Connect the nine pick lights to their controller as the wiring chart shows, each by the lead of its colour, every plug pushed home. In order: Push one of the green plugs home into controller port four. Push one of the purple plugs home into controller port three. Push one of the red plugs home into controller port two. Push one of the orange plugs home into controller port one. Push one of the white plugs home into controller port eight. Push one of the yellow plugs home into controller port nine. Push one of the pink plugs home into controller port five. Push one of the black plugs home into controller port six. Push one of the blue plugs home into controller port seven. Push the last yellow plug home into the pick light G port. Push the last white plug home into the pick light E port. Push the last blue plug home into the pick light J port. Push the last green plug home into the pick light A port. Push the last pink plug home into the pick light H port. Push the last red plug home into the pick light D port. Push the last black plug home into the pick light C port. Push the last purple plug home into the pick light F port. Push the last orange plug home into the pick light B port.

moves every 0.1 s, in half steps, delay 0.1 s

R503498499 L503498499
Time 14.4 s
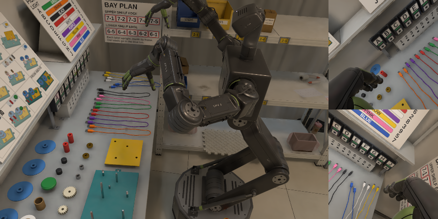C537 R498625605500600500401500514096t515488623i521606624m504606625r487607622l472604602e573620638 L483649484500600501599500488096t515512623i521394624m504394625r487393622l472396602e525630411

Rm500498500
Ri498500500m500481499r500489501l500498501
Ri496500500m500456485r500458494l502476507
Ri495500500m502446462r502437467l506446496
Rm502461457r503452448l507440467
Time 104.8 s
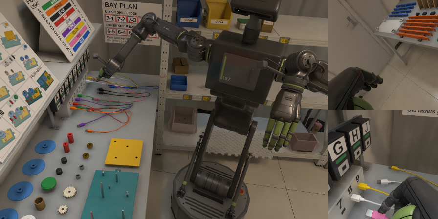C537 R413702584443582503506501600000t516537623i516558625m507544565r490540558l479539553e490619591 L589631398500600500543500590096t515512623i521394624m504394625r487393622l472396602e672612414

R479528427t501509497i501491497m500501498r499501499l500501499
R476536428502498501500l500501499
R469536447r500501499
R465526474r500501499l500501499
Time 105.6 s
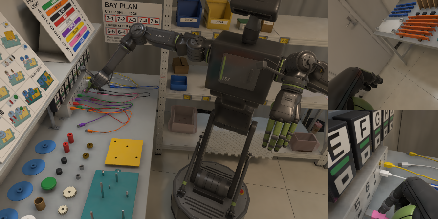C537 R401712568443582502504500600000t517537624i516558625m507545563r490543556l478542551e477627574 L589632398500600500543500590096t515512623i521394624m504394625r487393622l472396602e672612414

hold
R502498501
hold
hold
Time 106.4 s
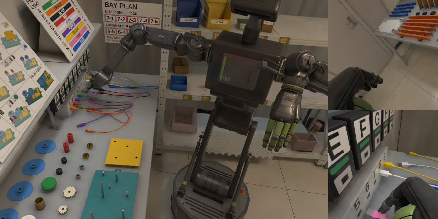C537 R401712568443582502504500600000t516537623i516558625m507545563r490543556l478542550e477627573 L589632398500600500543500590096t515512623i521394624m504394625r487393622l472396602e672612414

hold
hold
hold
hold
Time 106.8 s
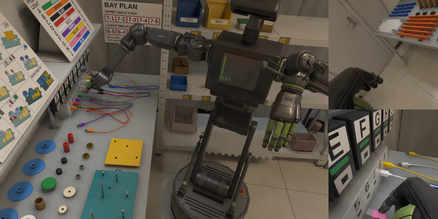C537 R401712568443582502504500600000t516537623i516558625m507545563r490543556l478542550e477627573 L589632398500600500543500590096t515512623i521394624m504394625r487393622l472396602e672612414

Rt502509497i502489496
R502496501500498500500
R499500497506494496500
R496502494516492493500
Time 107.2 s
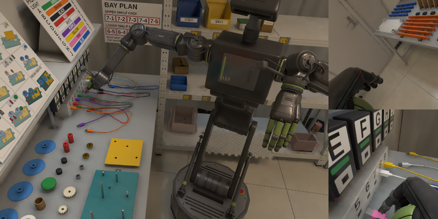C537 R401712568444583502503499600000t517537624i516558625m507545563r490543556l478542550e477627574 L589632398500600500543500590096t515512623i521394624m504394625r487393622l472396602e672612414

R493502495513494494500
R490498498
hold
hold
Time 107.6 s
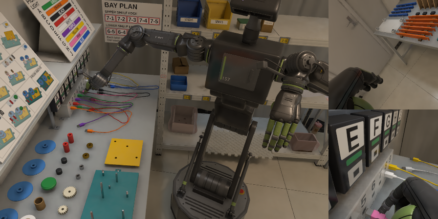C537 R399713567447584506499492600000t517536624i516558625m507545563r490543556l478542550e475629570 L589632397500600501543500590096t515512623i521394624m504394625r487393622l472396602e672612414

hold
R502498501
hold
hold
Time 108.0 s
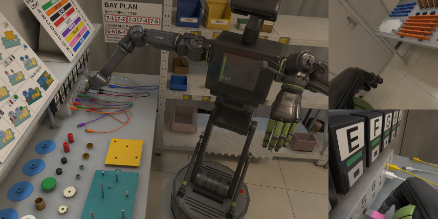C537 R399713567446584506499492600001t517536624i516559625m507545563r490543556l478542550e475629570 L589632398500600500543500590096t515512623i521394624m504394625r487393622l472396602e672612414

hold
hold
hold
hold
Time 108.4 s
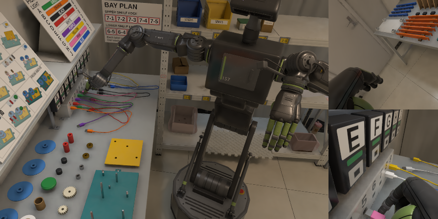C537 R399713567446584506499492600002t517535624i516559625m507545563r490543556l478542550e475629570 L589632398500600500543500590096t515512623i521394624m504394625r487393622l472396602e672612414

hold
R501494503499494497500
R498492506498488493500
R495492507
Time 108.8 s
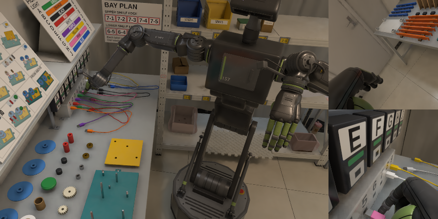C537 R399713567448585504496493600002t517535624i516559625m507545563r490543556l478542550e475628571 L589632397500600501543500590096t515512623i521394624m504394625r487393622l472396602e672612414

R492494503499498497500
R492496499
R489496500
Rt502513496i502488496
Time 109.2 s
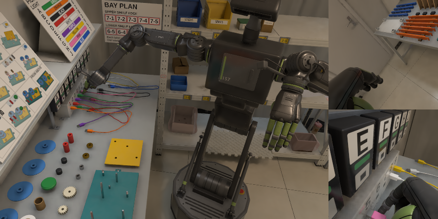C537 R397713567450587503493493600002t516535624i516559625m507545563r490543556l478542550e476628571 L589632398500600500543500590096t515512623i521394624m504394625r487393622l472396602e672612414

R496498500t503515495i503485494
Rt503518494i503482493
Rt504520493i503480492
Rt504524490i504476489
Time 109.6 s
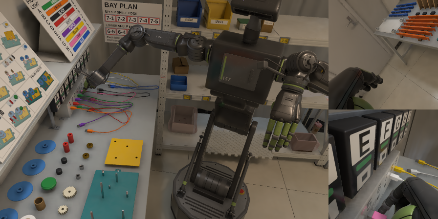C537 R397713568450587503493493600001t515536624i516559625m507545563r490543556l478542550e475628570 L589632398500600500543500590096t515512623i521394624m504394625r487393622l472396602e672612414

Rt505525490i505475489
R494500498
R493500497
R494498500
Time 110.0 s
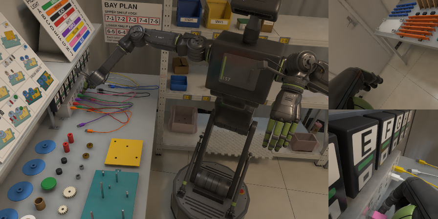C537 R396713567450587503494493600001t516536624i516559625m507545563r490543556l478542550e475629570 L589632398500600500543500590096t515512623i521394624m504394625r487393622l472396602e672612414

hold
hold
hold
R492498499t506529487i506470485
R487498499t505523491i505476490
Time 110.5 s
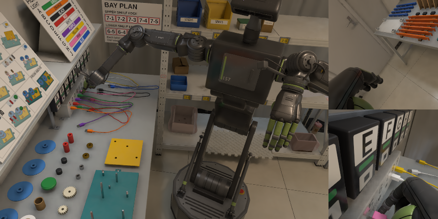C537 R396713568450587503494493600001t515536624i516559625m507545563r490543556l478542550e475629570 L589632398500600500543500590096t515512623i521394624m504394625r487393622l472396602e672612414

R492498499499498502500t502508498i501492498
R496498500t501499500i500501500
R499498502t501497500i500502500
R506500502500502500500
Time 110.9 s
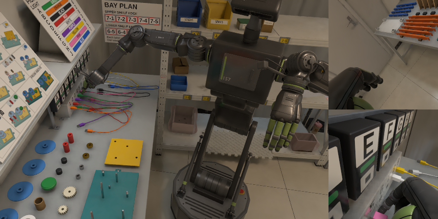C537 R395712568450586502493493600003t514535624i515561626m507545563r490543556l478542550e475629570 L589632398500600500543500590096t515512623i521394624m504394625r487393622l472396602e672612414

R519502501497516501500
R530502499497528501500
R524500499497520501500i500499500
R511498500
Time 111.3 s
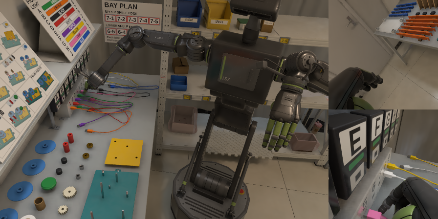C537 R399713567450586507506495600005t515533624i516562626m507545563r490543556l478542550e475629569 L589632397500600500543500590096t515512623i521394624m504394625r487393622l472396602e672612414

hold
Rt500498500i500500499m500498503r500499504l500499503
Ri500501500m500499503
Rm500499507r500498507l501498506
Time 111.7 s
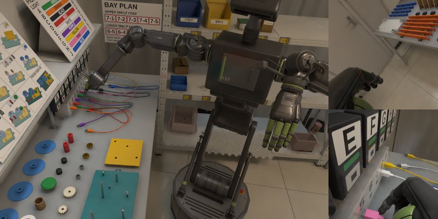C537 R399714568450586507507495600005t515532624i516561625m507544565r490542558l478541552e475629569 L589632398500600500543500590096t515512623i521394624m504394625r487393622l472396602e672612414

Rm499500505
Rr500500503l500500503
R504498501t500503501i500495500m500500505r500500503l500500503
hold
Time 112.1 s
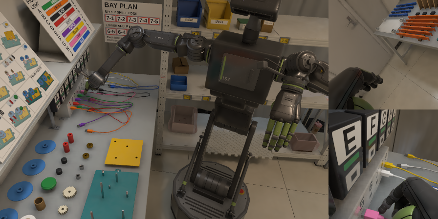C537 R399714568450586507507495600006t515532624i516562626m506544570r490541563l478540557e475629569 L589632398500600500543500590096t515512623i521394624m504394625r487393622l472396602e672612414

Rt500504500i501494500m500500503
Rt500506500i500499500
Rt500508497i501492497
Rt502515495i503484494m500500497r500500497l500500497
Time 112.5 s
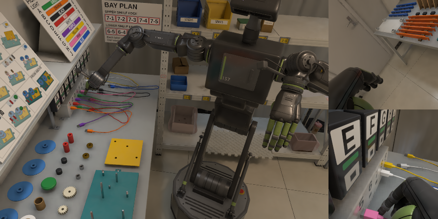C537 R400714568450586507507495600001t515535625i516559626m506543574r490540566l479539559e475629569 L589632398500600500543500590096t515512623i521394624m504394625r487393622l472396602e672612414

R498496499t503518493i504480492l501500497
R490496494t504518493i504480491m500500497r500500497
R481496488t503522491i503476489m500500497r500500497l501501498
R475496486t505524489i505473487m500500497l501501498
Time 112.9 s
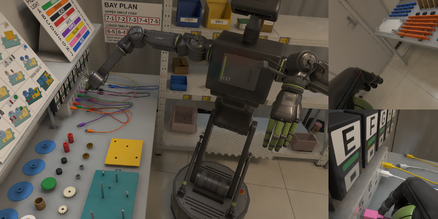C537 R399713568450586508507495600000t513539623i516556625m506544571r490540562l479539556e474630568 L589632398499600500543500590096t515512623i521394624m504394625r487393622l472396602e672612414

R474498485t506527487i506470484m500500497r500500497l500500498
R475498488t507528486i507467482m500500497r500500497l500500498
Rm500500497l500500498
Rm500500497r499501498l500501498
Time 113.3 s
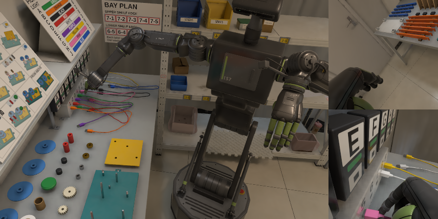C537 R399713567451587509509494599000t512541623i516557626m506544567r491540559l479540553e474631566 L590631398499600500543500590096t515512623i521394624m504394625r487393622l472396602e672612414

R475500488m500500497
hold
Ri507466482m500501498r500501499l500501499
hold
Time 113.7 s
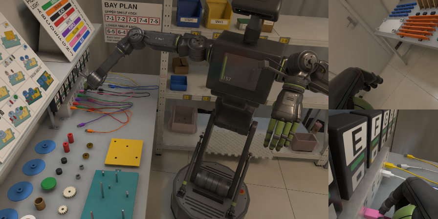C537 R398713567451587509509494599000t513541623i516557626m507544564r490541557l479541552e473631566 L590631398499600500543500590096t515512623i521394624m504394625r487393622l472396602e672612414

R480498490
Rt506528486r500501499
hold
hold
hold
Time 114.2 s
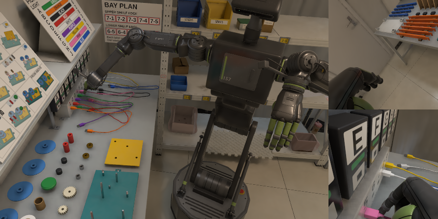C537 R398713567451587509509494599000t513542623i516558626m507545563r490542556l478542551e473631566 L590631398499600500543500590096t515512623i521394624m504394625r487393622l472396602e672612414

R488498497t505524488i506469484m500500501r500500501
R495498502t503510496i503483493m500498503r500500503l501499503
R497496503t502494501i500500499m500497507r500498508l501498507
R499496502t501488502i499507500m500499509r500499506l500498505
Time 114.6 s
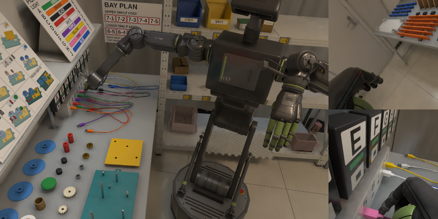C537 R398713567450586508508495600000t514540623i516557625m507543565r490542558l479541553e474630567 L589632398500600500543500590096t515512623i521394624m504394625r487393622l472396602e672612414

R504492500t502488501i499509500r500499503
R511488498t502490501i499507500r500500502l500500502
R520476499t501497500i500502500m499501502
R525464501500502500500t500501500r500500502
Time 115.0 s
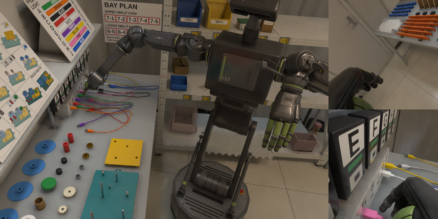C537 R399712567450586507507495600013t515527625i515566625m507543573r490541564l478539558e474629569 L589632397500600500543500590096t515512623i521394624m504394625r487393622l472396602e672612414

R534460507499508502500i500499500m500500501l500500501
R541464516499516504500r500499501
R547484538499522504500e517492533
R553508555498528506500e517496533
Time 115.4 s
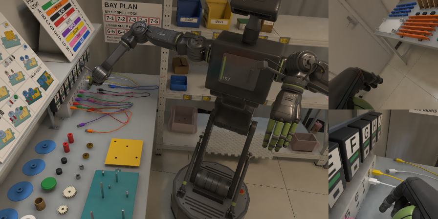C537 R407705570449585511515496599011t515529624i515565625m506543574r490540566l478539559e478625576 L589632398500600500543500590096t515512623i521394624m504394625r487393622l472396602e672612414

R553524562498528506500
R547530555498526506500
R537528542499522504500
R525524529499516502500
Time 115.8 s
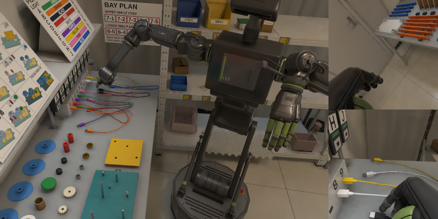C537 R417710582448583520535499594011t515529624i515565625m506543574r490540566l478539559e481625581 L589632398500600500543500590096t515512623i521394624m504394625r487393622l472396602e672612414

R514514514499508502500
hold
hold
R502496501
R501500503
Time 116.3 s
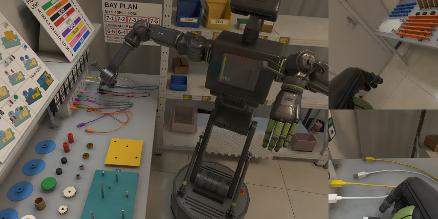C537 R419713585449583522540500592011t515529624i515565625m506543574r490540566l478539559e481625580 L589632398500600500543500590096t515512623i521394624m504394625r487393622l472396602e672612414

R493514512501502503500
R486530520503502503500
R489534517
R497530507t500505500i501495500
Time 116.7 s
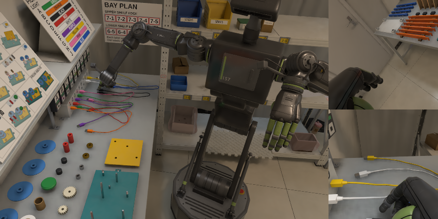C537 R417718588448582524540499591011t515529624i515565625m506543574r490540566l478539559e479626577 L589632398500600500543500590096t515512623i521394624m504394625r487393622l472396602e672612414

R502518501
R503506499t499505500i500495500
Rt498505500i500495500
Rt498505500i500495500
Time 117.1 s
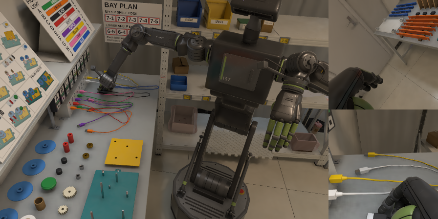C537 R417721588447581524540499591005t517532625i516561626m506543574r490540566l478539559e477628574 L589632397500600501543500590096t515512623i521394624m504394625r487393622l472396602e672612414

Rt498506498i500495498
Rt499516494i502485494m500500497r500501498l501500498
R503498499t500525489i504477489r500500497
R510474497498494499500t501527488i505475488m500500497r500500497l501500497
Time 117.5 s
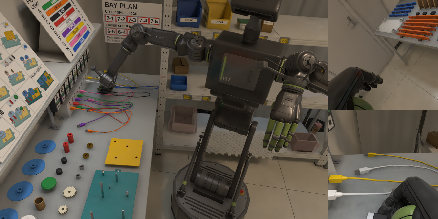C537 R417721588447581524540499591001t517534625i516558625m506544573r490540565l479539558e477628574 L589632397500600500543500590096t515512623i521394624m504394625r487393622l472396602e672612414

R509448493498488499500t500522491i503478490m500500497r500500497
R490432477500482500500t501519493i502481492m500500497r500500497l500500498
R466436461500478500500t502521492i502479491m500500497r500500497l500500498
R444470457501480498500t504524490i501476489m500500497r500500497l500501498
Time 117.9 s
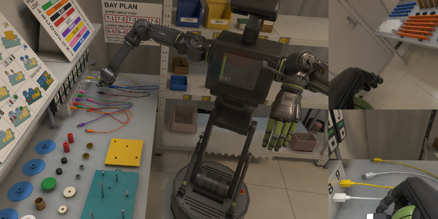C537 R415711584446582518531499595001t515535624i520558625m507544569r490540561l479540555e481624581 L589631398500600500543500590096t515512623i521394624m504394625r487393622l472396602e672612414

R433504463501484498500t504525489i499475487m500500497r500501497l500501498
R441518475t507526489i499474487m500500497l500501498
R459514490499498502500i504475488m500500497r500501498l500501498
R481506499
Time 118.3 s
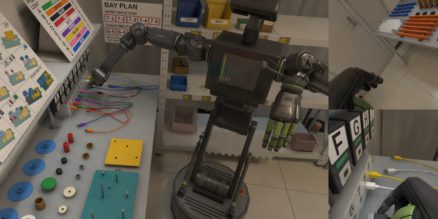C537 R402712577446583513522499598001t516535624i516558625m507544565r490541558l479541553e477627574 L589632397500600500543500590096t515512623i521394624m504394625r487393622l472396602e672612414

R499498504t503524491i504478491m500501498r499501499l500501499
Rt501516495i502486495r499501499l500501499
Rt500512496i502489496m500501499
Rt499511496i502488496r500502499
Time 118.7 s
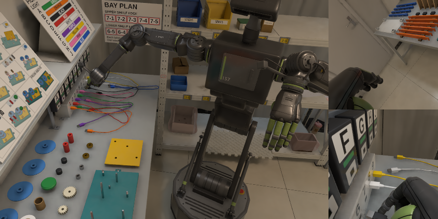C537 R401712578445583513522499598001t519535624i516559625m507545563r490542556l478542551e476628572 L589632398500600500543500590096t515512623i521394624m504394625r487393622l472396602e672612414

Rt499512496
hold
R502498501503492499500
R500500500509482495500
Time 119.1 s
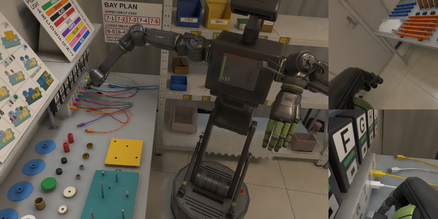C537 R400712577445583513521499598002t518535624i516559625m507545562r490543556l478542551e476628572 L589632397500600500543500590096t515512623i521394624m504394625r487393622l472396602e672612414

R500500500513476494500
R499500497513472494500
R497500501509480495500
R495498502503492499500
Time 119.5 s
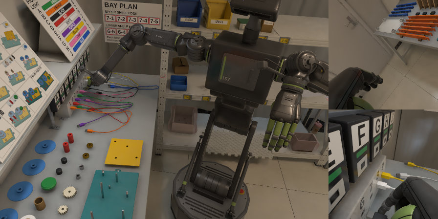C537 R400713577447584510503490599002t518535624i516559625m507545562r490543556l478542551e476628573 L589632398500600500543500590096t515512623i521394624m504394625r487393622l472396602e672612414

R494496500
hold
R502498501500500500500
hold
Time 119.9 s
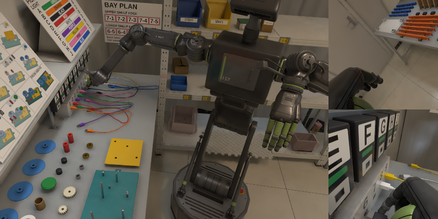C537 R399713577447584510501489599002t518535624i516559625m507545562r490543556l478542551e476628572 L589632397500600500543500590096t515512623i521394624m504394625r487393622l472396602e672612414

hold
R502496501t498512496
hold
R500494500500504500500
R498494499501506503500
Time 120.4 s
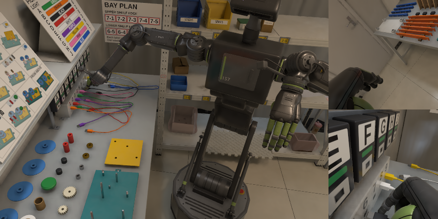C537 R398713577447584510501489599002t517535624i516559626m507545562r490543556l478542551e476628572 L589632398500600500543500590096t515512623i521394624m504394625r487393622l472396602e672612414

R494496500
R493496502500502500500
R491496501
R489498500t502513496i502485495
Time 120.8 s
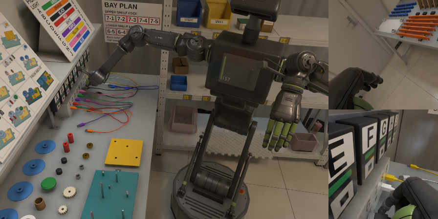C537 R397712578447584512504489599002t515535624i516559626m507545562r490543556l478542551e475629571 L589632397500600500543500590096t515512623i521394624m504394625r487393622l472396602e672612414

R492498499t504515495i503482493
Rt507517494i504479491
Rt507519493i504476490
Rt508522492i505475489
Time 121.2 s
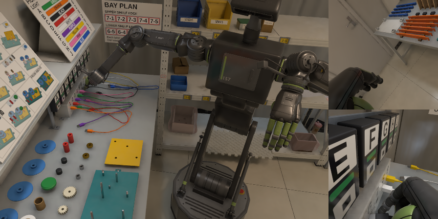C537 R396712578447584512505488599001t513536624i516559626m507545562r490543556l478542551e475629570 L589632398500600500543500590096t515512623i521394624m504394625r487393622l472396602e672612414

R496500494t508524490i503472486
Rt509524490
Rt511525490i505474488
R498498499
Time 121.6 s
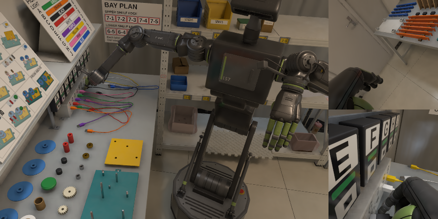C537 R396712578447584512504488599000t512536624i516559625m507545562r490543556l478542551e475629569 L589632398500600500543500590096t515512623i521394624m504394625r487393622l472396602e672612414

R499498504
R505496504
R514496503
R518498503t508524491i504477490
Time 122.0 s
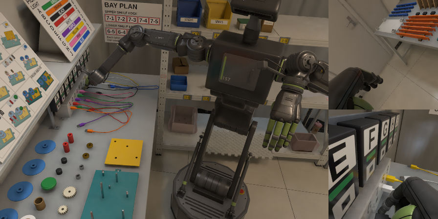C537 R397712578447584511504489599001t516535624i516558625m507545562r490543556l478542551e475629570 L589632397500600500543500590096t515512623i521394624m504394625r487393622l472396602e672612414

Rt505525489i505476489
Rt502523490i504477489
Rt499515495i502484494
Rt497510497i502488496
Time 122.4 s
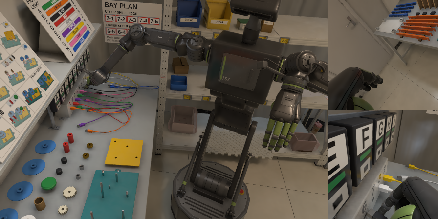C537 R398712578447584512504489599000t522536624i516558625m507545562r490543556l478542551e476628572 L589632398500600500543500590096t515512623i521394624m504394625r487393622l472396602e672612414

hold
hold
hold
hold
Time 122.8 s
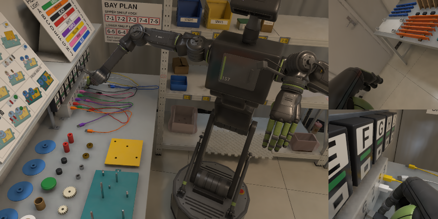C537 R398712578447584512504489599002t520535625i516558625m507545562r490543556l478542551e476628572 L589632397500600501543500590096t515512623i521394624m504394625r487393622l472396602e672612414

R530496499502494501500
R558496499503490499500e522484543
R574496503503488499500e529482552
R579496501505486498500t498515495i502485494
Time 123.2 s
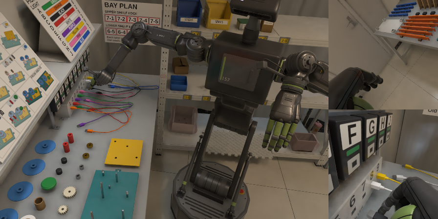C537 R406712578447584510499487599002t520535625i516558625m507545562r490543556l478542551e479626576 L589632397500600501543500590096t515512623i521394624m504394625r487393622l472396602e672613414

R577498500505486498500t498517494i503482493
R573504501503488497500t499520493i504480492
R559518502503492499500t499518494i503482493
R542532502503494499500t499512496i501487495
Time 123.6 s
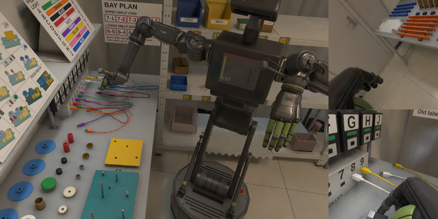C537 R422713578447585508489484598001t518535625i518558626m507545562r490543556l478542551e484622585 L589632398500600500543500590096t515512623i521394624m504394625r487393622l472396602e672612414

R525536501
R511530500t501509497i502490497
R504516500t501503499i501497499
R503504499t500499500i500501500
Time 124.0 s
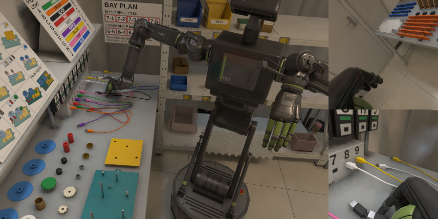C537 R427720578447585508487483598002t517534625i516559625m507545562r490543556l478542551e482623582 L589632398500600500543500590096t515512623i521394624m504394625r487393622l472396602e672612414

Rt500497500i500503500
Rt499495500i499504500
Rt498493500i499505500m500499505r500498504l501498503
Rt496493500m500499504l501497504
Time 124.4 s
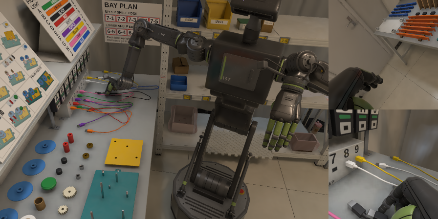C537 R427721578447585507487483598006t518533624i516563626m507545562r490543556l478542551e482623581 L589632398500600500543500590096t515512623i521394624m504394625r487393622l472396602e672612414

Rt496493501i500501500m500499507r500498507l500499503
R503496499t496493501m500500504r500500504l500499502
R503488499t495494501r500500504l500500502
R503478499m500500502
